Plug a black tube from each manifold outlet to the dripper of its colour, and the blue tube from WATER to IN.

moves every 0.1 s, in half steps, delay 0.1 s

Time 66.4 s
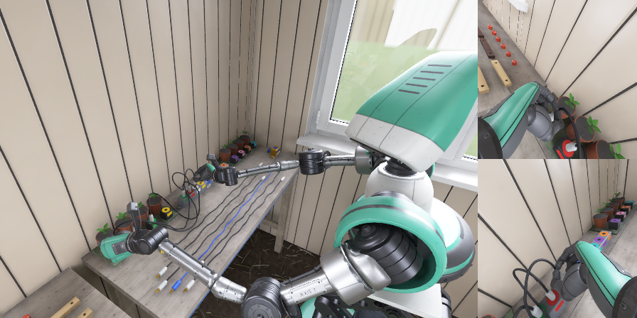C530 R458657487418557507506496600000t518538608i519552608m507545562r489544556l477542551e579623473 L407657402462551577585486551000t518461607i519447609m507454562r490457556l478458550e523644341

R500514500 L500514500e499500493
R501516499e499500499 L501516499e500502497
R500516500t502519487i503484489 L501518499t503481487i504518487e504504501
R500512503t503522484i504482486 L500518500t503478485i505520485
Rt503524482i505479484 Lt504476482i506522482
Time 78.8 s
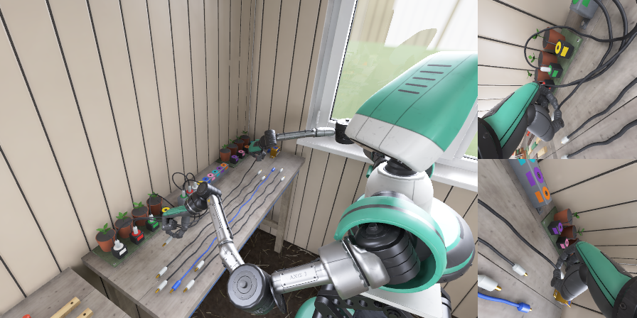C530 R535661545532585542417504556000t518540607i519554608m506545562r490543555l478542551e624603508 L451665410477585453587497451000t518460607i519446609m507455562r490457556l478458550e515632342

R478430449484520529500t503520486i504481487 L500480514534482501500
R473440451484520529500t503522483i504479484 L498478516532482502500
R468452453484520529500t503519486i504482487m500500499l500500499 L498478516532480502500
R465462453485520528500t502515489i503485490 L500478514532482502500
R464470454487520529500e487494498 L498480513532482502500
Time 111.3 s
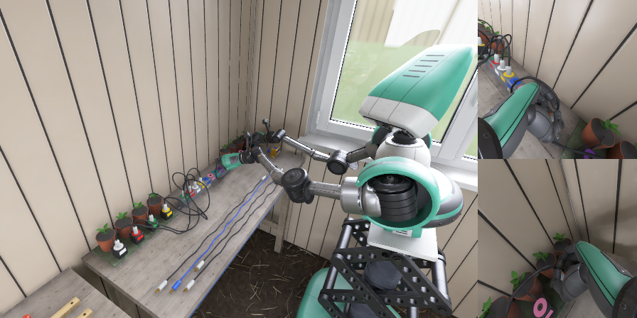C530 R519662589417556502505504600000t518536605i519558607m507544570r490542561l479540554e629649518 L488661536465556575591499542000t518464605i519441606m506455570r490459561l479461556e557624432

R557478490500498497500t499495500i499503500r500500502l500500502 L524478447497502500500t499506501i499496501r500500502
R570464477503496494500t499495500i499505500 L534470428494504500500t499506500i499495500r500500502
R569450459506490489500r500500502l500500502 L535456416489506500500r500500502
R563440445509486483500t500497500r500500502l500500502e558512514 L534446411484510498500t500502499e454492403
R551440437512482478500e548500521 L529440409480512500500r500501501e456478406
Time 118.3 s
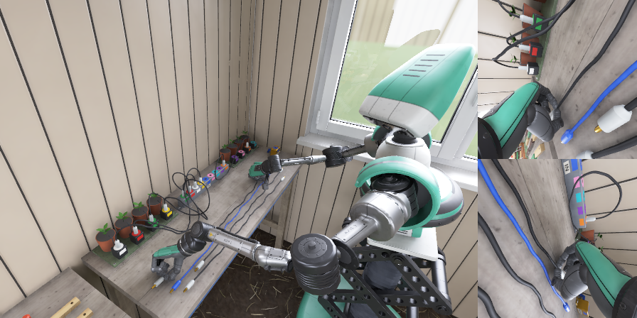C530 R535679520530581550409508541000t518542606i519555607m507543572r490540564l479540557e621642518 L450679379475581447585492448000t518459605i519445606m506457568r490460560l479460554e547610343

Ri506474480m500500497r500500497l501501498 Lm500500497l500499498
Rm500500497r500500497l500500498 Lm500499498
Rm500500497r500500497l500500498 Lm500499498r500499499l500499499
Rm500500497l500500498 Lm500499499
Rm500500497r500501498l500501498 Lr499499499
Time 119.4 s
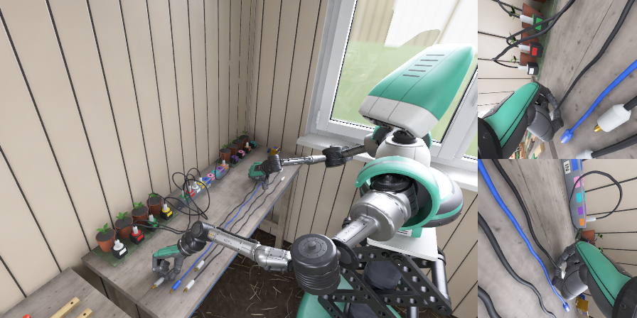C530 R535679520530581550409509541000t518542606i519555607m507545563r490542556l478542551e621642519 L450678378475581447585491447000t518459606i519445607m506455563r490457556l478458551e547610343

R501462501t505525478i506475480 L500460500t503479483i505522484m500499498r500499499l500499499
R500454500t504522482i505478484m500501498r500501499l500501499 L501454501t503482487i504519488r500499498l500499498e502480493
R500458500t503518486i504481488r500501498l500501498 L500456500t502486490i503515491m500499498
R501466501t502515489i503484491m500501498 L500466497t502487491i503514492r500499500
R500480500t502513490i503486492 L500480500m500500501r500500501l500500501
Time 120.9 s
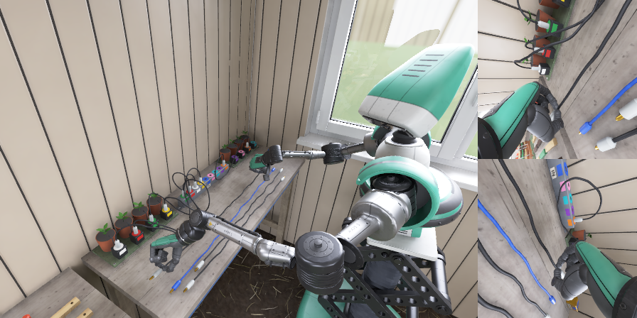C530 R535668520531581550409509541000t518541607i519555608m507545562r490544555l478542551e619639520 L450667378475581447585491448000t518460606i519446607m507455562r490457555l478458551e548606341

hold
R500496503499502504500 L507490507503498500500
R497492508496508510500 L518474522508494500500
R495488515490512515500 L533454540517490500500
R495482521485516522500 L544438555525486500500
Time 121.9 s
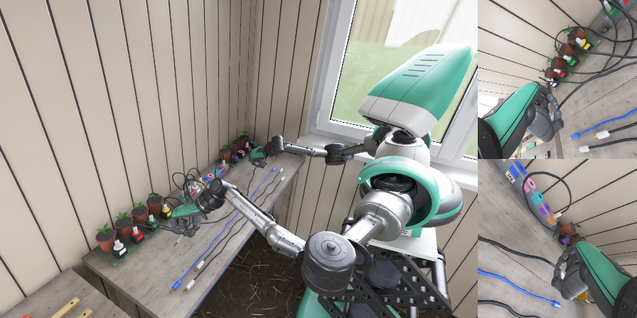C530 R532663527514594530420493560000t518541607i519555608m507545562r490544555l478542551e624641522 L466646401482594471593507463000t518460607i519447608m507455562r490457555l478458551e550602338

R494478525484520527500 L542456587533480499500t505472476i506526477e484494518
R494478525484520527500e513504507 L538464594533482499500t504475480i506523481
R493478524484520527500e513502507 L535472597533482499500t503478484i505520485m500499499r499499499l500499499
R493478524484520527500 L531480601534480501500t503482488i504517489m500499498
R493482524484520527500 L528490601534480501500t502485490i503514491m500499499
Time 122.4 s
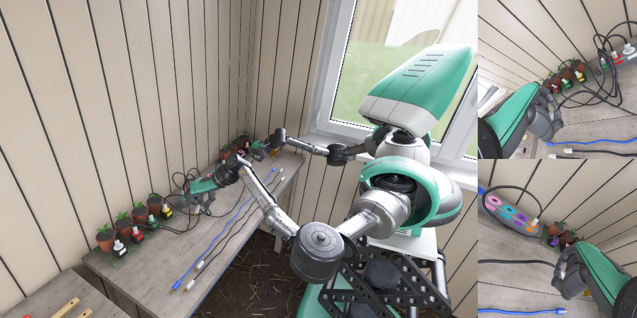C530 R530658532497599516433486573000t517541607i519555608m507545562r490544555l478542551e626642523 L474638423485599494597514481000t518460607i519447608m507455562r490456555l478458550e546601343

R494480525484520527500 L525494604534480501500t502484489i503515490
R493478524484520527500 L524494602534482501500t503481486i504518487m500501501r500501500l500501501
R493480524484520527500 L524496602534482501500t502483489i503515490
R493480524484520527500 L524494602534480501500t503481486i504518487
R493478524484520527500 L525496604534480501500t502483489i503515490
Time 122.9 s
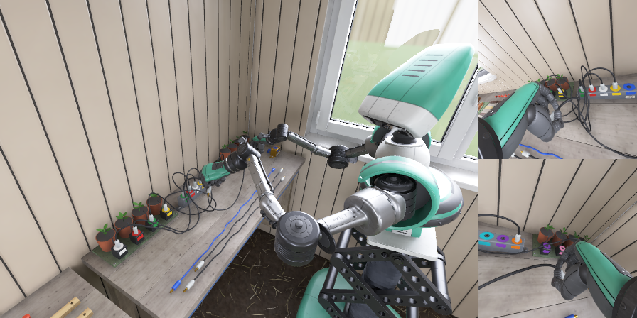C530 R527652538474596504453484587000t517541607i519555608m507545562r490544555l478542551e629645523 L481636453483596523599517504000t518460607i519447608m507455562r490457555l477458550e537607360

R493480524484520527500 L526496605534480501500t503481486i504518487l501500500e482518573
R493480524484520527500 L525496604534482501500t504478484i505520485m500500501e485516576
R493480524484520527500 L525494604534482501500t504476481i505522482e490518579
R493482524484520527500 L525496604534480501500t504473478i506524479r500500501e496524585
R491484522483522528500 L525494604534480501500t505471476i507526477e501522588
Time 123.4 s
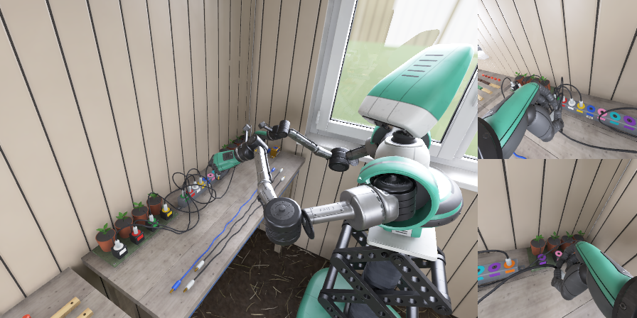C530 R524648544454589498471487595000t517541607i519555608m507545562r490544555l478542551e630647521 L487635477478587545596513523000t518460607i519447608m507455563r490457555l478458550e534611375

R490488524483522528500 L524500602534480501500e507522588
R488490525484520527500 L521508602532482502500t505472475e513524588
R488496525484520527500 L517524595532482502500e518528582
R485504525484520527500 L508542586530482502500e523532575
R481516527484520527500 L500556572527484502500e527534563
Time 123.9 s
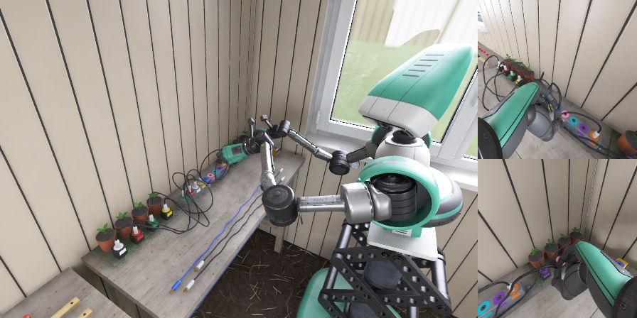C530 R520645550434575496491497600000t517541607i519555608m507545562r490544555l478542551e630650518 L492637504468571563591504542000t518459607i519447608m507455563r490457556l478458550e537617398

R475536526484518524500 L495572558523488500500e529536553
R473546526487516521500e500506489 L491572542520490500500t505472475i507527476e529532542
R474548519490514518500t502516489i503485491e504500501 L491564531516492502500e525526534
R484534512494510511500t503519486i504482488e506498509 L494542520510494502500
R494516506497504506500 L497520508
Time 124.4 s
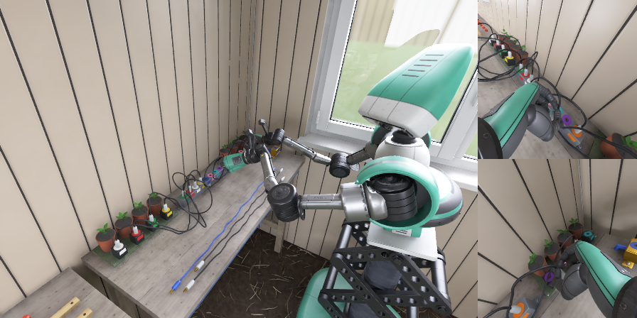C530 R514654556421561499505508600000t518541607i519554608m507545562r490544555l478542551e629651515 L490653517461559571586496550000t518459607i519446608m507455563r490457556l478458550e544625411

Rt502515490i503486492 Lt505473477i507526478
Lt504476481i506523482m500499499r500499499
Lt503480485i505520486m500499498r500499498l500499499
Lt502484488i503516489
Lt502485489i503515490
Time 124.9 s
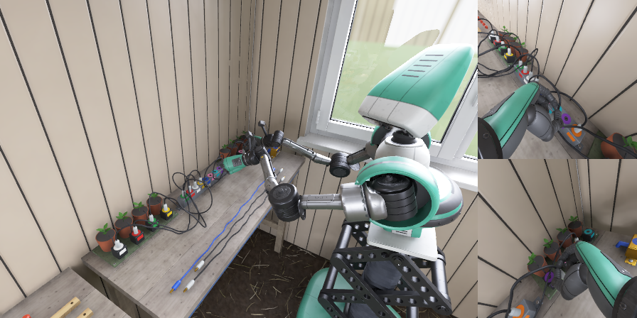C530 R513655557420560499505509599000t517541607i519554608m507545562r490544555l478542551e630651515 L490654517461558571586496551000t518460607i519447608m507454561r490456555l478458550e545626412

Lm500500501r500500501l501500501
hold
Lm500501501
hold
Ll500501500
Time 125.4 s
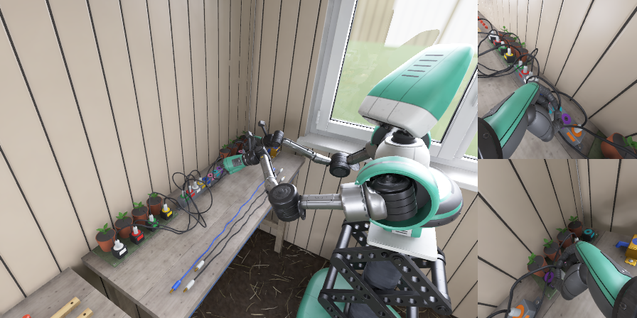C530 R513655557420560499505509599000t517541607i519554608m507545562r490544555l478542551e630651515 L490654517461558571586496551000t518460607i519447608m507455562r490456556l478457550e544626412

L500498500
R489498500 L496498510
R476498498500500503500 L488498522501500501500
R465500498500500506500e476482501 L484498532
R459502498500500506500e476476509 L480500536503498503500
R460498499500500506500t502516489i503485491e476470515 L481498535t502483488i503516489m500500501
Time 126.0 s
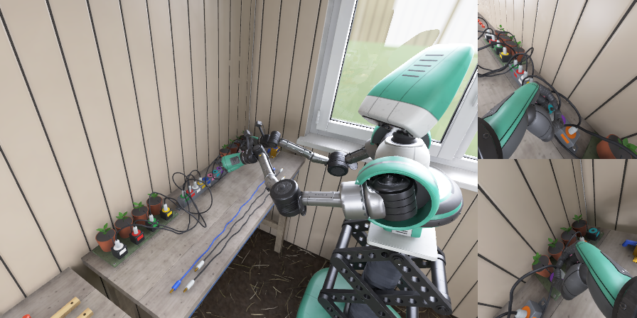C530 R508656557419558499505509599000t517541607i519554608m507545562r490544556l478542551e627650515 L487654522460558571586496551000t518460607i519447608m507455562r490456556l478458550e546625417

R465500498499500504500t503517488i504484490e479472515 L482500531
R476504501t502515489i503486491e486480511 L487502521501500501500t503480486i504518487
R487510501e493492504 L491510511t502483488i503516489m500500499
R496512501e499498499 L494512503t502484489i503515490
R497512500e500500497 L499510501
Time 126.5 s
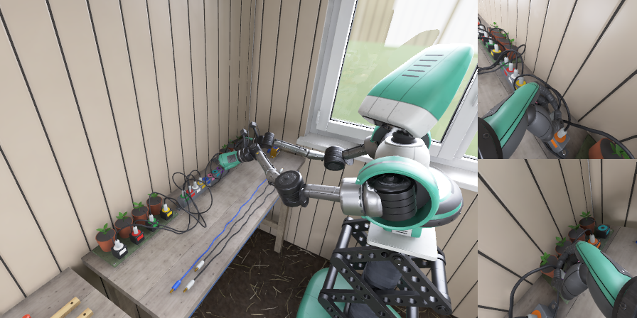C530 R501657557417556499505510599000t517541607i519554608m507545562r490544555l478542551e622644518 L483656528459556572586496551000t518460607i519447608m507455562r490456556l478458550e551622426

R500512500 L500512500
R501514499 L501514499m500500501
R500514500 L500514497
R500516500500502500500 L500518497t502482487i503517488
R500514500t503518487i504484489 Lt503479485i504520486
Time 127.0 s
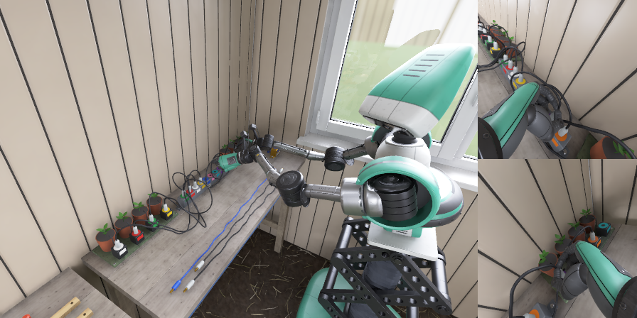C530 R501660557417556499505509599000t518541607i519554608m507545562r490544555l478542551e622644517 L484658528459555572586497551000t518460607i519447608m507455563r490456556l478458550e552623427

Rt503521485i504481487 Lt504476482i505522483
Rt504523482i505479484 Lt504474479i505524480
Rt505526480i506477482 Lt505472476i506525477
R500508500t506529475i507474478 L499510499t505471475i507526476
R499512501 L496514499
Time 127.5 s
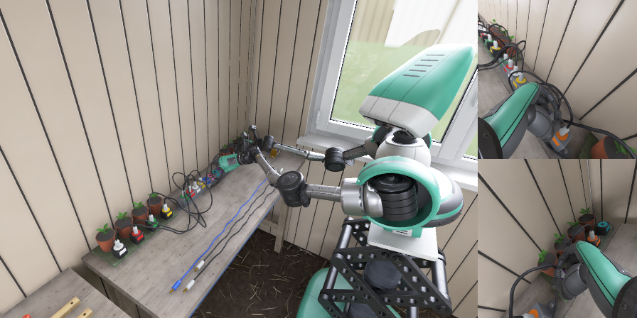C530 R501660557417556499505509599000t518541607i519554607m507545562r490544555l478542551e622645517 L484659528459556572586497551000t518460607i519447608m507455563r490456556l478458550e552623427

R497520503 L496522499
R496526504 L496528499
R496532504 L494534500i507526477e506500506
R494538506 L493540501e506498509
R494542506 L493544501e507500510
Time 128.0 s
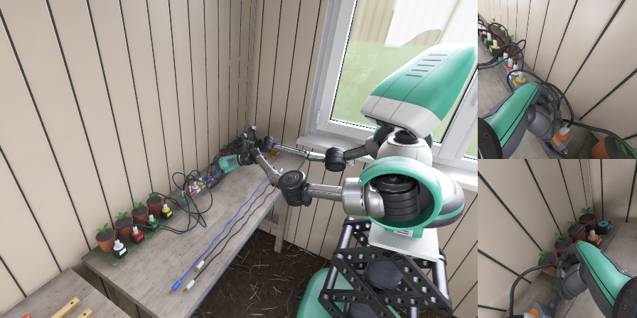C530 R501661556416554499505509599000t518541607i519554607m507545562r490544555l478542551e622644516 L484660528459555573586497551000t518459606i519447607m507455563r490456556l478458550e553623428

R496546507 L491540503t505472477
R496548507 L490542501
R496550507 L490544501i506527479
Ri506474479
Rt505528476
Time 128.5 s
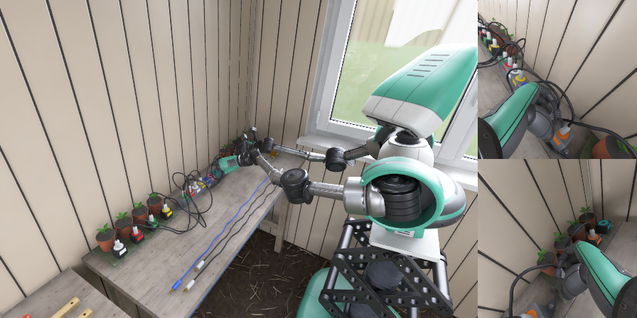C530 R501662557416554500505508600000t518542606i519554607m507545562r490544556l478542551e621644516 L484661528459555573586497551000t519459605i520447606m507455563r490456556l478458550e554622430

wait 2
R493528504t505526478i506476480m500500501r500499501 L490528501t504474480i505525481r500501500l500500501
R493516504t502515489i503486490m500499504l501498502 L490516501t502485489i503515490m500501504r500501502l501502502
R493508504t500498498i499502498m500498508r500499505l501498506 L490506501t499501499i499498499m500501509r500501505l501501504
R497500503t500489501i499511501m499500506r500498509l501498508 L494498500t499511502i498488501m500499508r500502509l501502507e490490493
R510494502t499487502i498512502m499500504l500499506 L504494487t499512502i498487502m500500507r500502507l501501506
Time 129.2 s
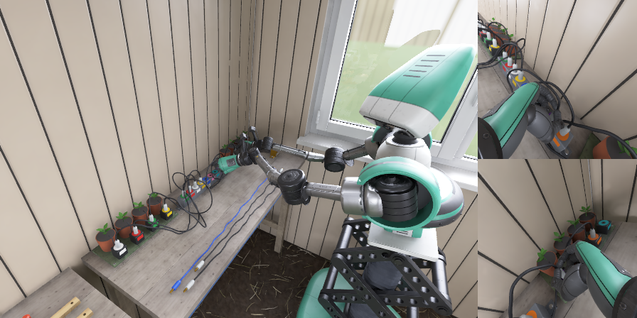C530 R500662557417556499505510599000t518540604i519555605m507543568r490542559l479540555e621645516 L483661528459556572586497551000t518462605i519445605m507456569r490458560l478460554e553622428

R528490501500498500500t499492503i499507503m500500502r500499504 L513488471t499507502i499494502
R548488498503496494500t499494500i499505501m500500502l500500501 L525480451499502499500t500506501i500496501r500500502l500500502
R558486494506492489500t499494500i499505500m500500504r500499501e552512528 L534472437496502499500t500506500i499493500r500500501
R554486492510488482500t500495499m500500503 L537460426490504498500i499492500
R545490489515484475500 L535450419486508497500i499493500e458482410
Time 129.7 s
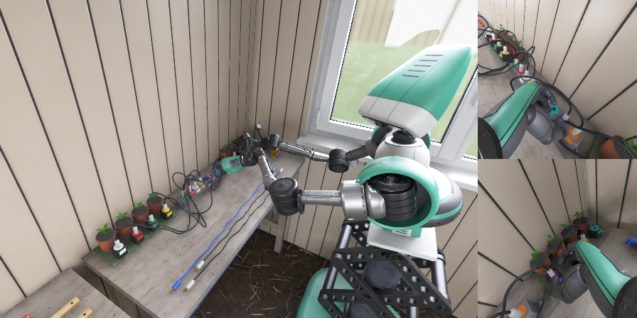C530 R510660557420560498502507600016t517525607i517569608m506543573r490540566l479539559e629648520 L488656518460558571586497551016t517475607i517431608m507456574r490459566l478461559e544622416

R536492488516480471500 L531442414482510495500e461470410
R531492486516480471500 L526442409479510493500
R529490486515480472500 L517450406476512493500i500501500
R527490488515482472500 L506462403470514492500i500503500
R526492489515482472500 L495474399468516492500i500503500e487464415
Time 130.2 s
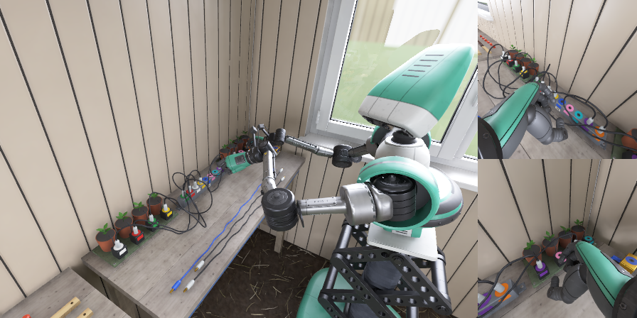C530 R519657554437578495486495599017t517524606i517570608m506543574r490540566l479539559e635645526 L495643495469571563590501543020t517477607i517427608m507456574r490459566l478461559e536616393

R526494489515482472500 L485486398466516491500i500502500e493462415
R527492488515480472500 L475496399466518491500
R527494488515480472500 L471502400465518489500
R527496488516480473500 L468504403466518491500
R526496489516482473500 L466506405465516492500
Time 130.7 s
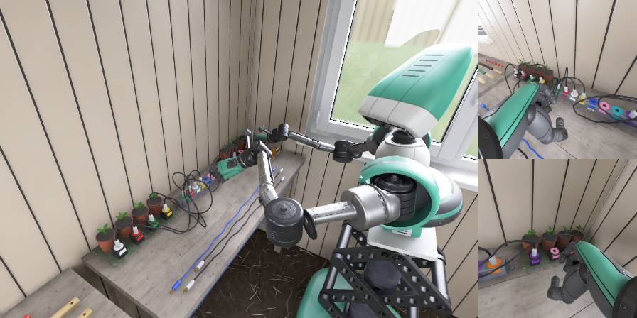C530 R528656551461592499466487593017t517524606i517570608m506543574r490540566l479539559e637641532 L489642467484590541596505527018t517477607i517430608m507456574r490459566l478461559e535608369

R527500488515482472500 L465508406465516492500e511476448
R527500488515482472500 L465510406465516492500e512476452
R527502488515482472500 L465508406466518491500e514480456
R527504488516482471500 L465510406466518491500e513486462
R527508488516482471500 L465508406466516491500e512486466
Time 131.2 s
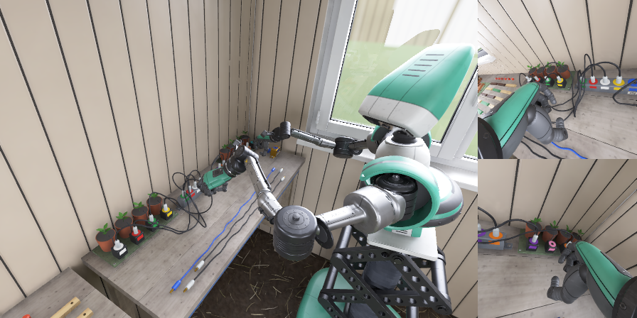C530 R535656548484598507448485584017t517524606i517570608m506543574r490540566l479539559e637637535 L481644442494599514599504510018t517477607i517430608m507456574r490459566l478461559e538603357

R526508486515482472500 L466510407465516492500
R526512486515482472500 L466510407465518492500
R524512488515482472500 L466510407466518491500
R527514488515482472500 L466514405466516491500
R527516488515480472500 L469520405465516492500
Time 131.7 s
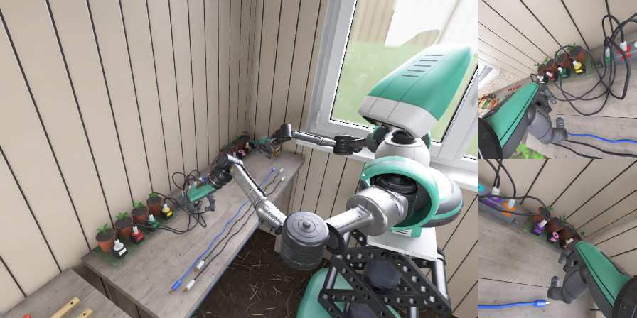C530 R542659545504598518434489574017t517524606i517570608m506543574r490540566l479539559e637635536 L473647419501599487600498496018t517477607i517430608m507456574r490459566l478461559e541601351

R527520488515480472500e504488507 L471526406465516492500
R526522486515482472500 L472532405466516494500
R526522486516482473500 L476540406468516492500
R526524486515482472500 L480548408468516492500
R527522488515482472500 L480552411469516494500
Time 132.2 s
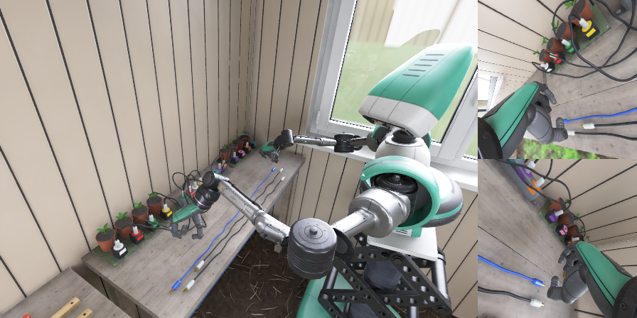C530 R550664542525590535420499559017t517524606i517570608m506543574r490540566l479539559e638633538 L465656392504590456598487483018t517477607i517430608m507456574r490459566l478461559e544602345

R527522488515482472500 L482554415472516494500
R523518489512484478500 L487548426476512495500
R516512490509488483500 L491538445482508495500e504500493
R509506494506494492500 L495520469490506498500
L497506489
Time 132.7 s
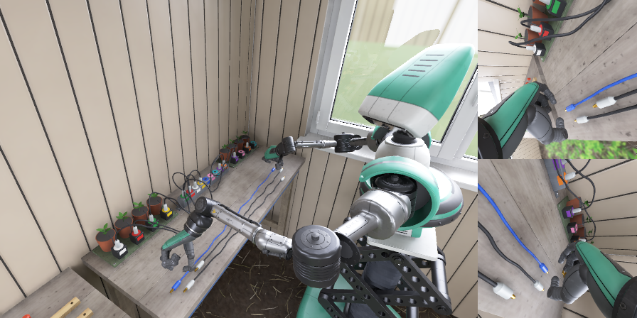C530 R555668540535581547414509550017t517524606i517570608m506543574r490540566l479539559e638633538 L462666375503580439595479477018t517477607i517430608m507456574r490459566l478461559e546603343

hold
hold
R500500500
hold
hold
R500502500
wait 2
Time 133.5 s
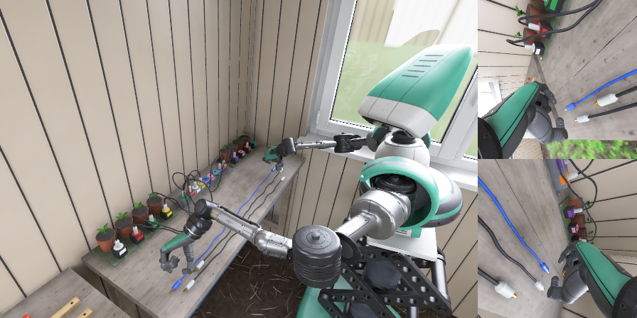C530 R555668540535581547414509550017t517524606i517570608m506543574r490540566l479539559e638633538 L462666375502580439595479477018t517477607i517430608m507456574r490459566l478461559e546603343

hold
Re500506494
R500498500e503528480
Re503546466
Re502554459
Re501552455
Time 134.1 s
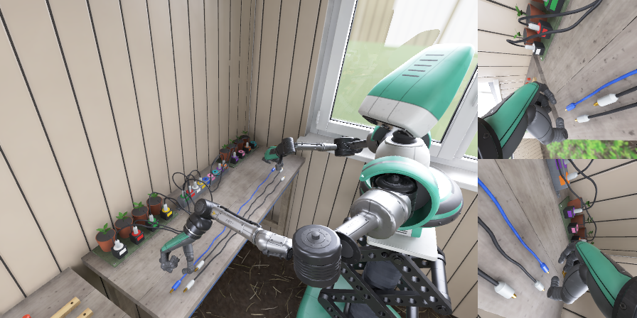C530 R555668540535581547414509550017t517524606i517570608m506543574r490540566l479539559e638638534 L462666375502580439595479477018t517477607i517430608m507456574r490459566l478461559e546603343

R500498500e499550453
R500498500e498536463
hold
hold
R497518497500498500500t500502500i500497500 L504516504t500499500i500502500
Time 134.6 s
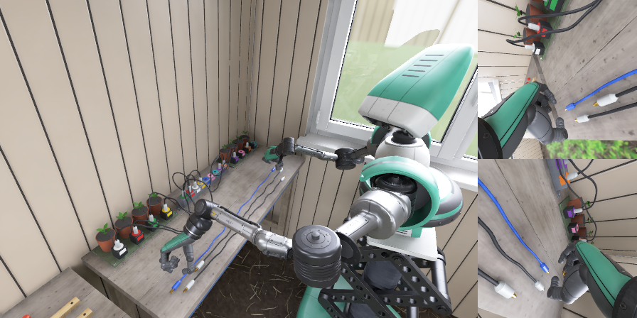C530 R555668540535581547414509550017t517524606i517570608m506543574r490540566l479539559e638648525 L462666375502580439595479477018t517477607i517430608m507456574r490459566l478461559e546603343

R493536496500496500500t501505500i501495500 L506536509t500496500i501505500
R490550493500496500500 L507552510t500496500
R490552493500496500500t500503500 L505554511t500496500i500504500
R494544494500496500500t499500500i500497499 L506544509i500502500
R497528497t500506497i501491496m500500497r500501498l500500498 L503528503t500498500i500502500
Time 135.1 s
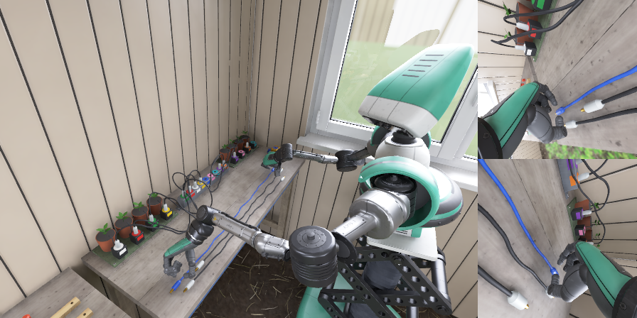C530 R554677539534581548413509548010t518529606i518565608m506543574r490540566l479539559e639650523 L463675377503580439595479477012t517473607i518435608m507456574r490459566l478461559e545605345

R500512500t500502500i500499500m500501500r499500500l501500500 L497512503499502501500i500501500
Rt501504499i501496499m500500499r500500499l500500499 L494508506500506503500t501497498i501505498m500500499r500500499l501500499
Rt501509497i501491497m500500498r500500497l500500498 L490508507503518506500t501489494i502512494m500500497r500500497l501500498
R501510499t501511495i502488496m500500497 L490508507504526510500t502486493i503514493m500500497l501500497
Rt501511495i502489496m500500497r500500497l501501497 L496506504504526510500t501488495i502511495m500500497r500500497
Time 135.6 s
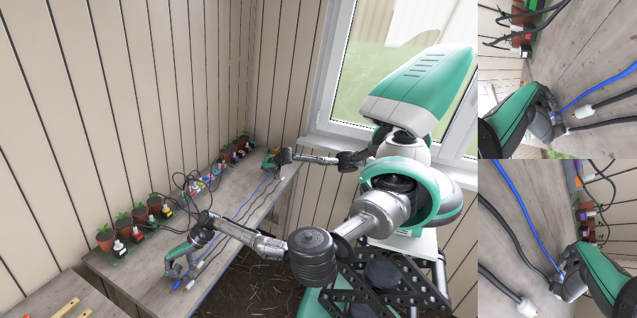C530 R553680539533581548412508547000t518537603i519556604m506544571r490540563l479539557e640651523 L461679378495580440594483469000t518464603i519445603m507456572r490459564l479461558e546606343

Rt499493504i498508505m500500502r500500502l500500502 L500504503503524509500t499505504i498492506m499500502r500500502l500500502
Rt499491505i498510506m500499504r500500502l500499503 L499506501503522506500t499507505i498490506r500500502l500500502
Rt499491504i498511506r500500502 L497506503503520506500t499508504i498489505m500500502r500500502
R500510503t500494503i498510506m500500502r500500502 L497506500501512504500t500503501i498489504m500500502r500500501l500500501
Ri498509505 Lt500500499i498491504m500500501
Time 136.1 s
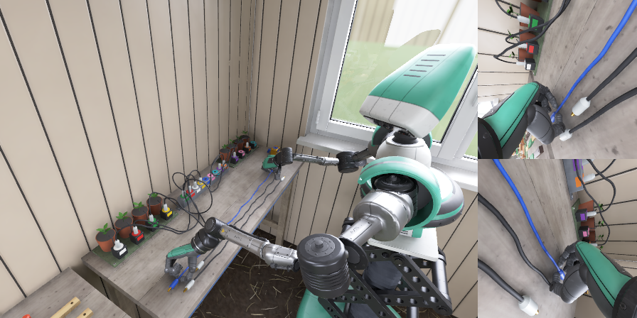C530 R553680538533581548412508547004t517532607i519559606m506543573r490540564l479539559e640651523 L460679379479581445588491453004t517468607i519441606m506456573r490460565l479461559e549606339

Rt501501500i499503504 L497508500t500497499i499499502
Rt501505499i500498502 Lt500495499i500503501
Ri500497502 Lt500495500i500504501
Rt500505499i500497501 Li500504501
Ri500497502 Li500504500
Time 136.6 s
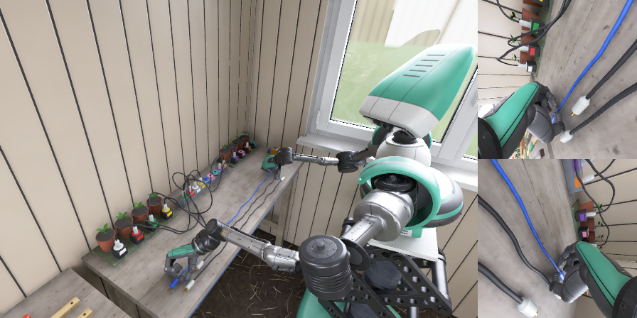C530 R553680539532581548412507546001t517534607i519557606m507543574r490540566l479539559e640651523 L460679379477581446587492451000t517464606i518441607m506457574r490460566l479461559e549606339

Rt500502500i500497502 Li500505500
Rt500502500i500497501 Lt500499500i501505500
Rt500503500i500496501 Lt500498500
Rt500504500 Lt500498500i500504500
Rt500504500 Lt500496500i500505500
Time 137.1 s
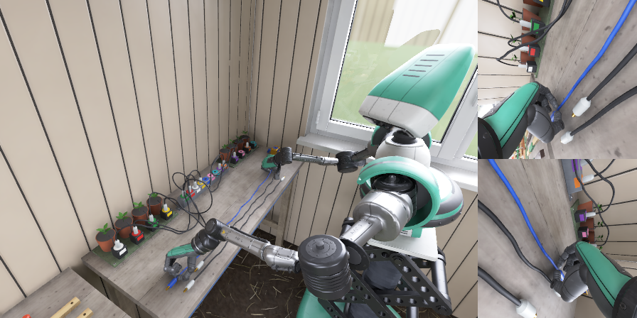C530 R552679539532581548412507547000t517538607i519555607m507543574r490540566l479539559e640651523 L460678379477581446587492451000t517462607i519444608m506457574r490460566l479461559e549606339

Rt500505499i500496500 Lt500496500
Rt500500499i500498500 Lt500495499i501505499
Rt502511493i502489494m500500499r500500499l500501499 Lt500498499i501505499
Rt504522484i505480486m500500497r500500497l501501498 Lt501494496i502507496
Rt505528476i505475478l501501497 Lt503483488i504517489m500500497r500500498l500499498
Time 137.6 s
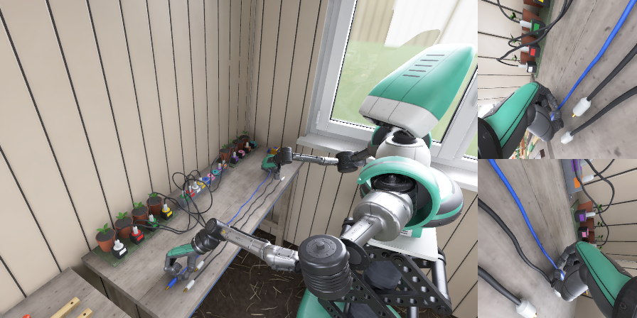C530 R553679539532581548412507547000t518540606i521554607m507543574r490540565l478539558e640651523 L460678379477581446587492451000t518460607i519445609m506457574r490460566l479461559e549606339

Rt504527478i504475480m500500497r500500497 Lt505474478i506524479r500500497l501500497
Ri506475480m500500497r500500497l500500498 Lt505472476i506526477m500500497r500500497l501500497
Rm500500497r500500497l500500498 Li507525478m500500497r500500497l501499498
Rm500500497r500500497l500500498 Lt505473477m500500497r500500497l500500498
Rm500500497r500500497l500501498 Lm500500497r500500497l500500498
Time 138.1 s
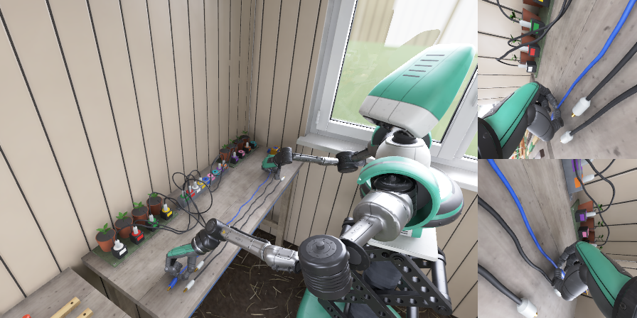C530 R553680539532581548412508547000t517541605i519554606m507543569r490540561l479540555e640651523 L460678379477581446587492451000t518458606i519446607m506456570r490460562l479460556e549606339

Rm500500497l500501498 Lm500500497r500500497l500500498
Rm500500497r500501498l500501498 Lm500500497l500499498
Lm500500497r500499497l500499498
Rm500501498l500501499 Lm500500497l500499498
Rr499501499l500501499 Lm500499498
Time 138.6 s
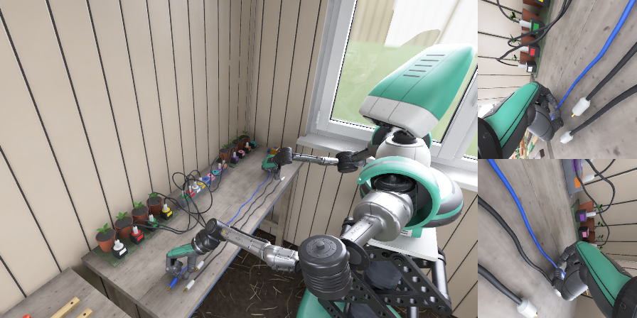C530 R553680539532581548412508547000t517541606i519554606m507543564r491541557l478541552e640651523 L460678379477581446587492451000t518458606i519446607m506456565r490459558l479460553e549606339

R504508501m500501499 L501504496r499499499l500499499
R504502501r499502499 L501498496m500499499
R504492501 L500488497r500498499
R504478501 L500474500
R503462503t505526479i506476481 L501460501t504476480i506523481r500499499
